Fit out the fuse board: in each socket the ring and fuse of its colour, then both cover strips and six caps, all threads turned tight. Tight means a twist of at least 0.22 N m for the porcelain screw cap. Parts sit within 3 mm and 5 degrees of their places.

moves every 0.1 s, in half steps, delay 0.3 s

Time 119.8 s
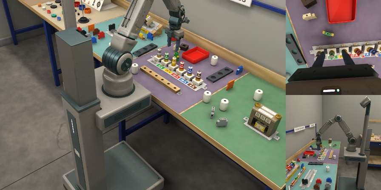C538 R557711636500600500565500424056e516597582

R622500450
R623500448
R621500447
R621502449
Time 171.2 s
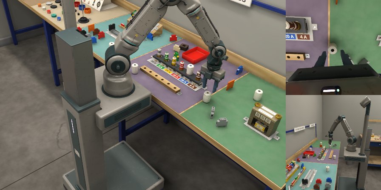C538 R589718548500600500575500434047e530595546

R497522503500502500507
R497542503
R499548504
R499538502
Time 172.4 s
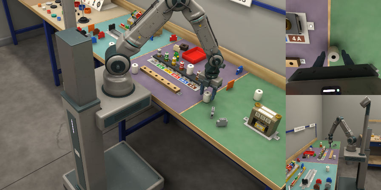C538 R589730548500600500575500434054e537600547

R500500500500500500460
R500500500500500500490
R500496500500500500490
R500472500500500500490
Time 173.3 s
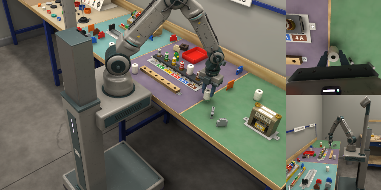C538 R589722548500600500577500436036e531595546

R494448544500398500500
R492462556499396502500
R490476566500396500500
R490488572500396500500
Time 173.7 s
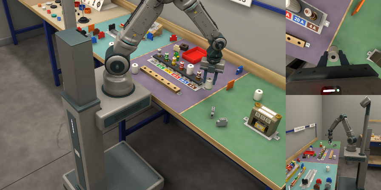C538 R588707553501600500599499488036e523590542

R488496571500396500500
R490500570500396500500
R490500564500396500500
R490502557500396500500
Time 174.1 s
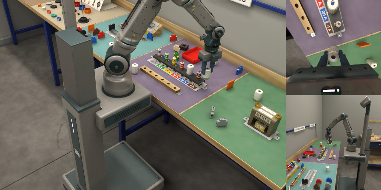C538 R585702569500600499573501568036e522589543

R493504548500396500500
R495502540500396500500e515508498
R495504532502396501500e518510488
R495508526502404499500e528520466
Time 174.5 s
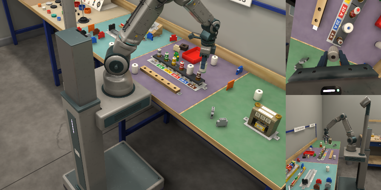C538 R584703581500600499504501600036e526591543

R498514514501438498500e531522463
R499518504500474500500e525518478
R499512504
hold
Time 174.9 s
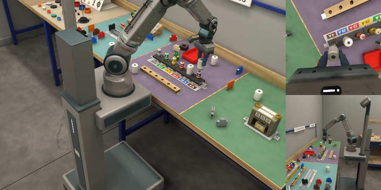C538 R583705586500600500442501582036e531595538

R500500500500500500500
hold
hold
R499506498
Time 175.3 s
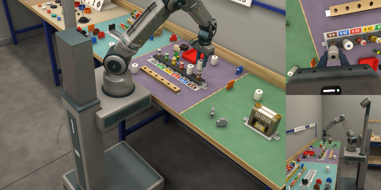C538 R583706587500600500440500580036e532596537

R499516498e513510491
R500532500e525520486
R500544500e529524494
R500546500
R500538500
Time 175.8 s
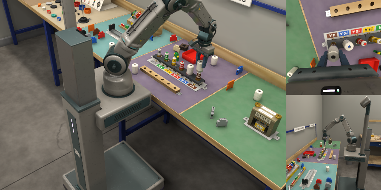C538 R583710587500600499440500580036e535598536

R499528502
R500520500
R500512500
R500508500
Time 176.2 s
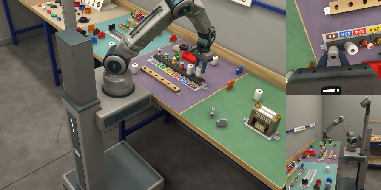C538 R583718587500600500440500580036e540602536

hold
hold
R501504498500550500500
R501504498500598500500
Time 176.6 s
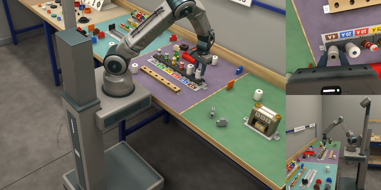C538 R583720587500600500440500580036e541603537

R501504498500620500500
R501504498502622501500
R501504496502622501500
R501504496502622501500
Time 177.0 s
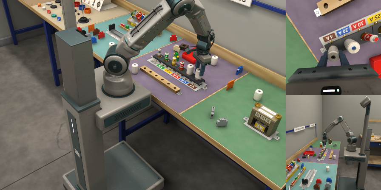C538 R583720587500600499492501600036e538600542

R499504496502624501500
R499504496502624501500
R499504496502622501500
R497504495500622500500
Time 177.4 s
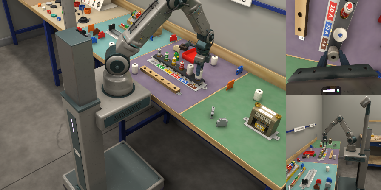C538 R583720587500600500573500568036e534598551

R497504495500622500500
R497504495500622500500
R497504495500624500500
R495504495500624500500
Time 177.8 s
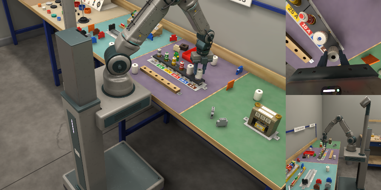C538 R583720587500600500599500486036e531597558

R495504495501622502500
R495504496501622502500
R495504496501622502500
R495504496501622502500
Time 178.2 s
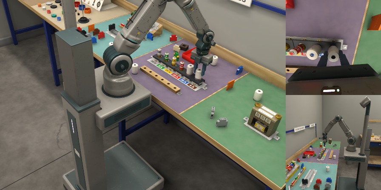C538 R583720587501600500560499420036e527596566

R497504497502624501500
R497504497502624501500
R497504497502622501500
R497504497502622501500
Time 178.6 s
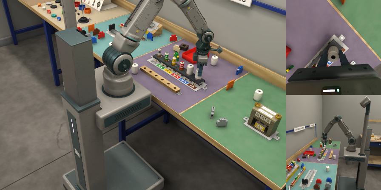C538 R583720587500600500464500407036e524598574

R499504498502622501500
R499504498500622500500
R499504498500624500500
R499504498500624500500
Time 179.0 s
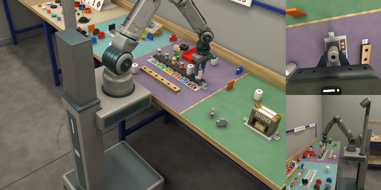C538 R583720587500600500405500470036e521600582

R501504498501622498500
R501504496501622498500
R501504496500622500500
R501504496500614500500
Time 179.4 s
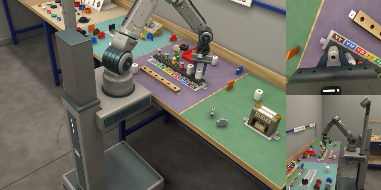C538 R583720587500600500417500556036e517604592

R501504496501574498500
hold
R501502496500506500500
hold
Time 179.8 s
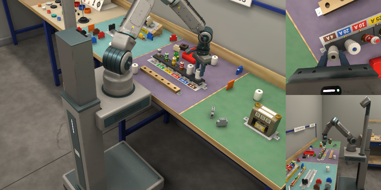C538 R583720587500600500474500596036e514608599

hold
R500500500
hold
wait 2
R501502496500450500511
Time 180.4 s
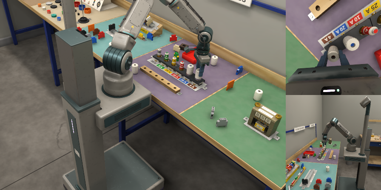C538 R583720587500600500479500598036e514609600

R499502496498400499500
R499502496500382500500
R500500500500380500500
R499500502500380500500
R499500504498380501500
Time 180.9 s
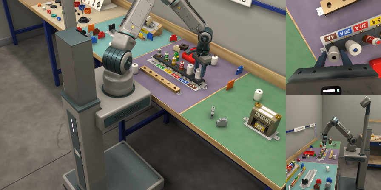C538 R582721586500600500429500571047e517605593

R499498502498380501500
R499498502500380500500
R501500498500380500500
R501500498500380500500
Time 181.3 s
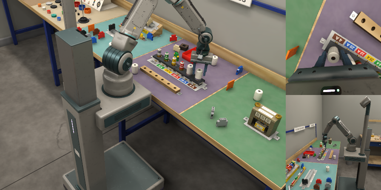C538 R582721587500600499400500500047e520601585

R500500500499380502500
R500500500499380502500
R500500500500380500500
R500500500500380500500
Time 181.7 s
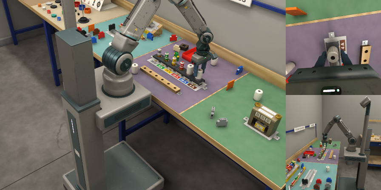C538 R582721587500600500447500415047e524598576

R500498500500380500500
R500500500500380500500
R500500500500380500500
R500500500498380499500
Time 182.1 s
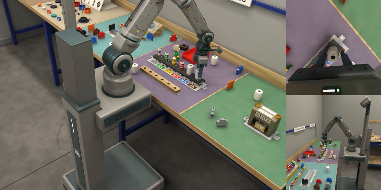C538 R582721587500600500522500402047e527597568

R500500500498380499500
R498500501500380500500
R500500500500380500500
R500500500500380500500
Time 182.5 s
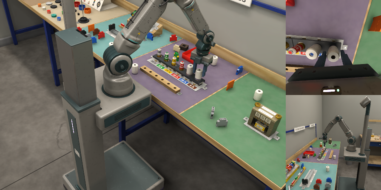C538 R582721587500600499590499456047e530597560

R500500500500380500500
R500500500500380500500
R500500500500380500500
R500500500501380498500
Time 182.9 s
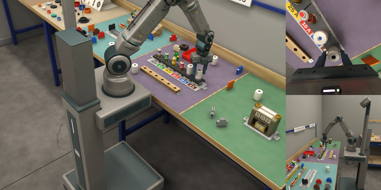C538 R582721587500600500585500553047e534598552

R500498500501380498500
R498498499500380500500
R500500500500380500500
R502500501501388498500
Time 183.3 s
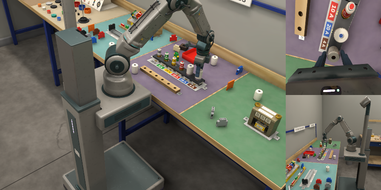C538 R582721587500600500523500597047e538600543

R500500500501430498500
R500500500500474500500
hold
hold
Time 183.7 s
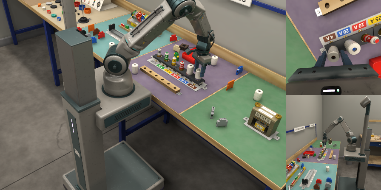C538 R583721587500600500444500583047e541603536

R498500499500550500484
R498500499500600500500
R500500500500620500500
R500500500499622502500
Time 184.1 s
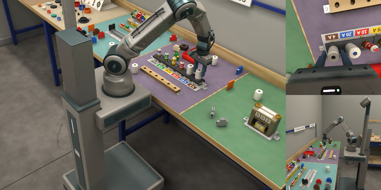C538 R582721587500600500451500587036e541603537

R500500500499622502492
R501502498500620500500
R501502498500620500500
R501502498502620501500
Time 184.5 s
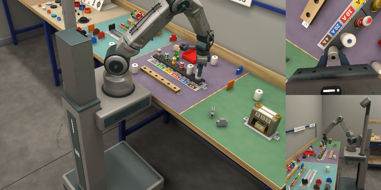C538 R582721587500600500538500593036e537599546

R499502498502620501500
R499502498500620500500
R499502498500622500500
R499502498500622500500
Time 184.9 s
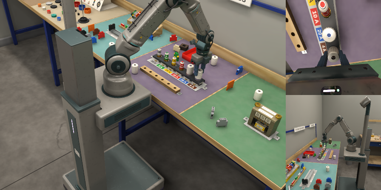C538 R582721587500600500592500540036e533598554

R497502497500620500500
R497502497502620501500
R497502497502620501500
R497502497500620500500
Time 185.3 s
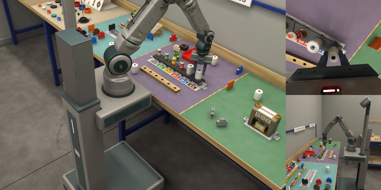C538 R583721587500600500588500452036e530597562

R497502497501620502500
R497502497501620502500
R497502497502620501500
R496502499502620501500
